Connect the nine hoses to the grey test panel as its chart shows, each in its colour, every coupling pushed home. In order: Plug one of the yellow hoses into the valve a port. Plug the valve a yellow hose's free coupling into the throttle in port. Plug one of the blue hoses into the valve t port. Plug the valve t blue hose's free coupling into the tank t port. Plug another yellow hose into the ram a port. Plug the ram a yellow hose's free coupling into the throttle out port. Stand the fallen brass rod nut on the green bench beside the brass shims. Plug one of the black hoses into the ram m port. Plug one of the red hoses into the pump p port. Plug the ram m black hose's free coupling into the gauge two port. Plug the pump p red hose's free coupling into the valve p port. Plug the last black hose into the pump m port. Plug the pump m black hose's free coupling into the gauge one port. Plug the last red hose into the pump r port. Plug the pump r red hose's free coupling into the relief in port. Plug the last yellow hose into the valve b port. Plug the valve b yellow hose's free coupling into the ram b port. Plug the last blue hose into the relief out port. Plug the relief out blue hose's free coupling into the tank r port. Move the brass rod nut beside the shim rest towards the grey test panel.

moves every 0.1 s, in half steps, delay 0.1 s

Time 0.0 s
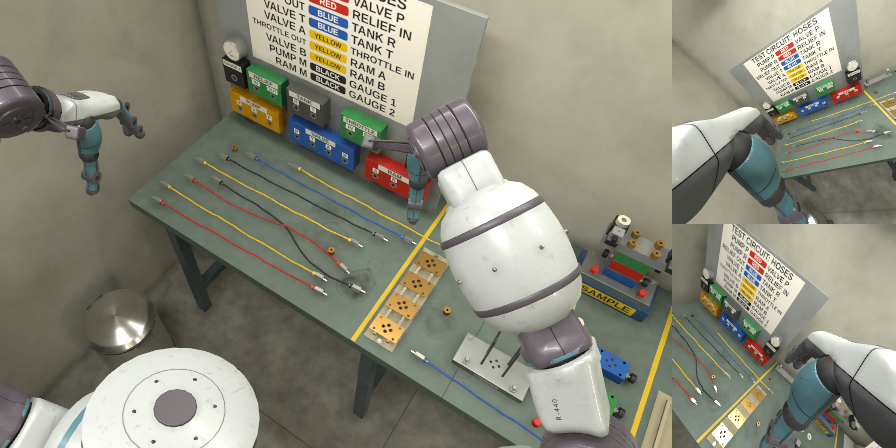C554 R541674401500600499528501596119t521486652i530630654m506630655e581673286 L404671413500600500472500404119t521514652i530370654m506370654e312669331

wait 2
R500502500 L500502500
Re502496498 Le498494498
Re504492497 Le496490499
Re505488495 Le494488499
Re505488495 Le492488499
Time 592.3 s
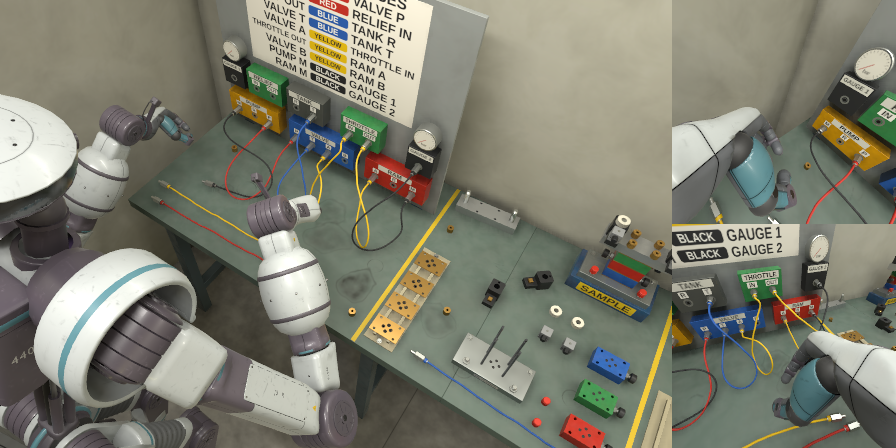C554 R474777461463584540590521539015t521533653i523583655m509554593e497785333 L397777536566574515541482410015t524467633i526417635m509446593e313801430

R479498520494512535500 L509498482519516527500
R479500520494510535500 L509500482520518525500
R479498520492508536500 L509500482520518525500
R479498518492508536500e481510535 L510502484518518525500
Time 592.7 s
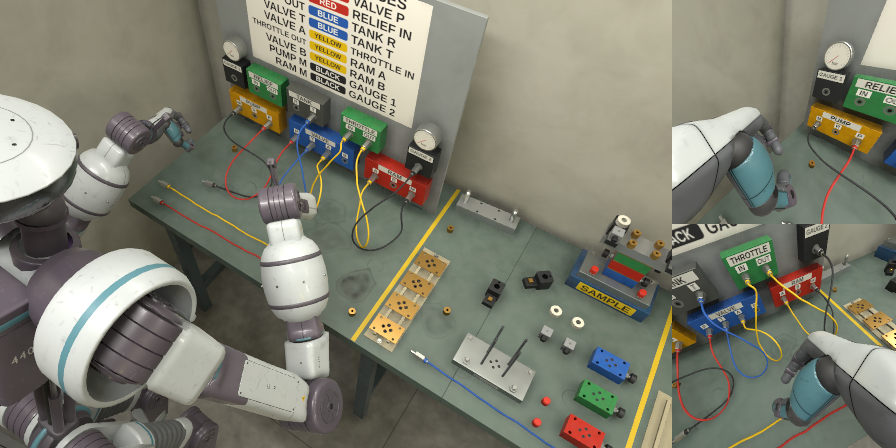C554 R468776465447575540585543531015t521533653i523583655m509554593e490790342 L398777533553583519532501405015t524467633i526417635m509446593e305797433

R479500518492506536500e509492521 L510504486517518528500e464478526
R481502519492506536500e532478509 L510512488511520529500
R483498519492506536500e526482510 L509516491504522528500
R482502515492504536500e516490510 L509524494497522529500
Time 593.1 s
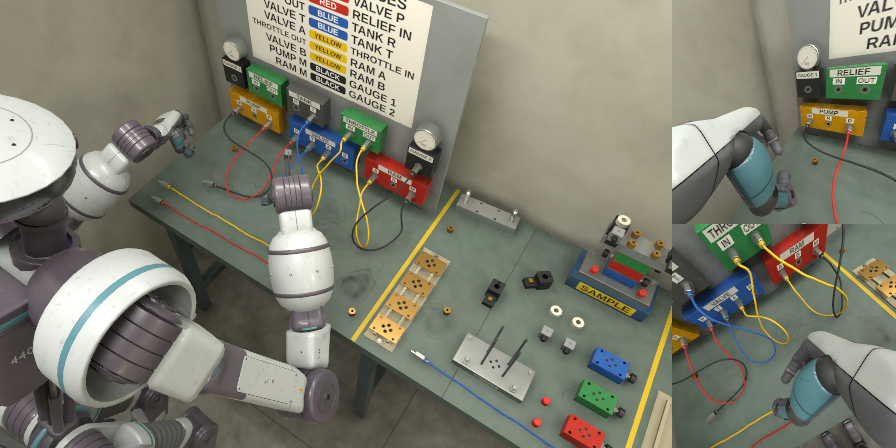C554 R462775469429559539570568522015t521533653i523583655m509554593e490789348 L399779530536590524515520403015t524467633i526417635m509446593e298793438

R482500515491504534500e511492508 L508528499492522528500
R488500514494504525500e505496507 L506530501490522528500
R491500509497502519500 L506534501488522526500
L507542495486522527500
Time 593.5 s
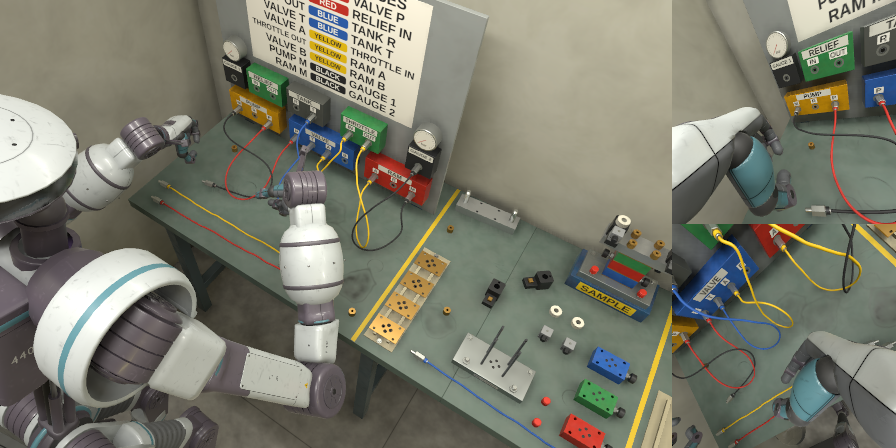C554 R458775472419545538553583515015t521533653i523583655m509554593e492787350 L400784529521596517497518402015t524467633i526417635m509446593e295788447

L510552488486520527500
R500500500500500500500 L516568473491514520500
L520578460494508511500
L516566461
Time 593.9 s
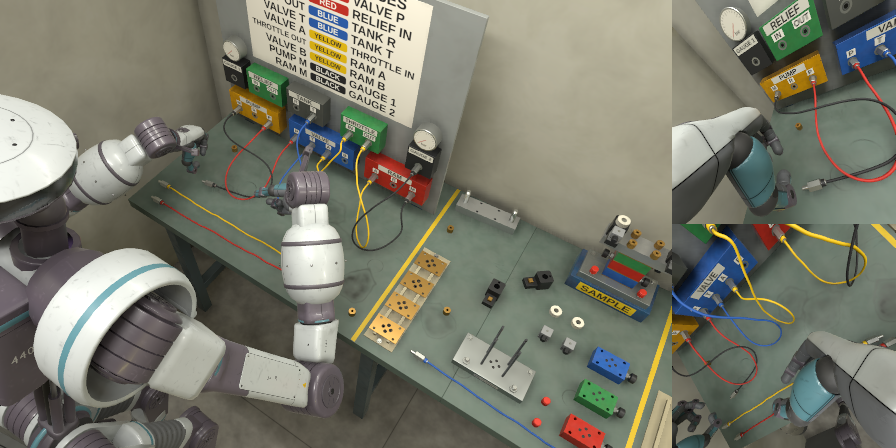C554 R457775473417540538548586514015t521533653i523583655m509554593e491788350 L402797525503600505479506402015t524467633i526417635m509446593e296785452

L510542472
L506522487
L501508496
hold
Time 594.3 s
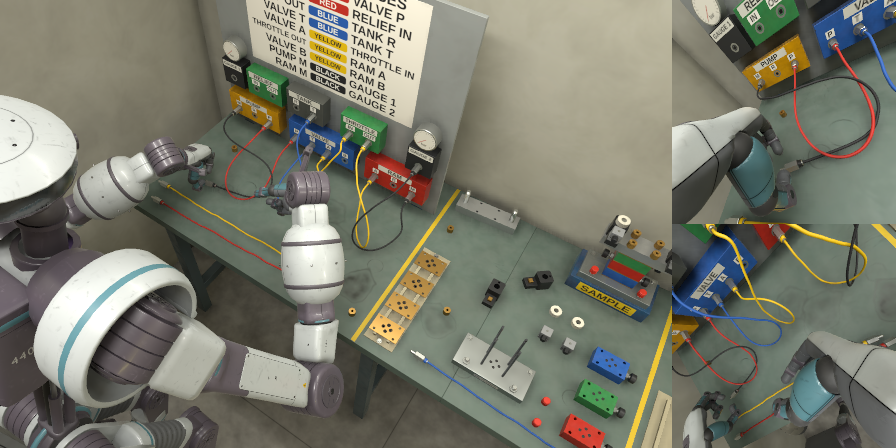C554 R457775473417540538548586514015t521533653i523583655m509554593e491788350 L404807519501600504478504403015t524467633i526417635m509446593e297789447

hold
L500500502500502500500
L501502504500506500500
L499506504500510500500
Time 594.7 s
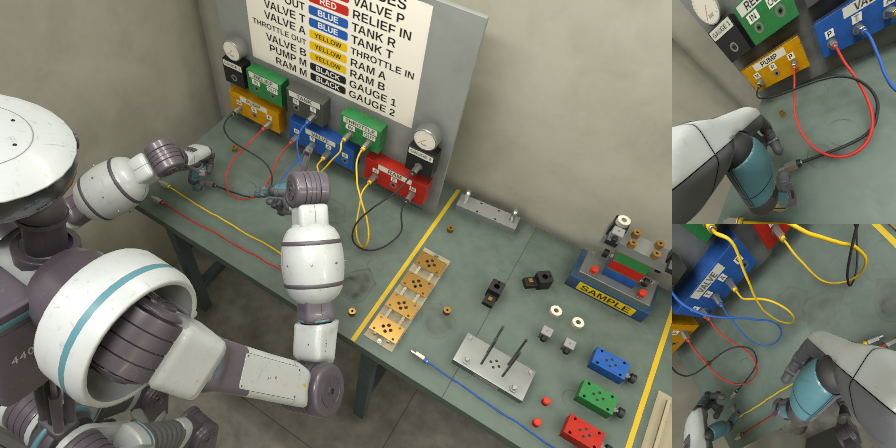C554 R457775473417540538548586514015t521533653i523583655m509554593e491788350 L404807519501600504477504403015t524467633i526417635m509446593e297788447

L497508505500512500500e479486509
L499508506500512500500
L499506506500512500500
L501508504500512498500
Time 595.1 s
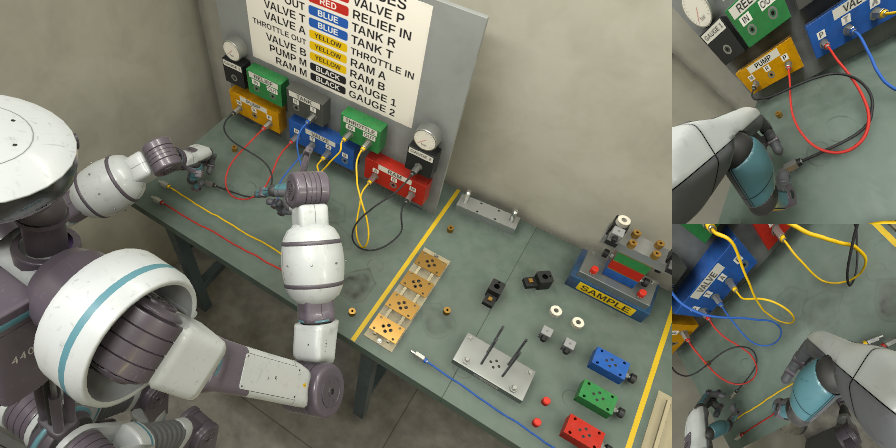C554 R457775473417540538548586514015t521533653i523583655m509554593e491788350 L404809520501600504469504405015t524467633i526417635m509446593e293786449

L500510502500510498500
L500510502
L500510502500502500500
L500512502500502500500
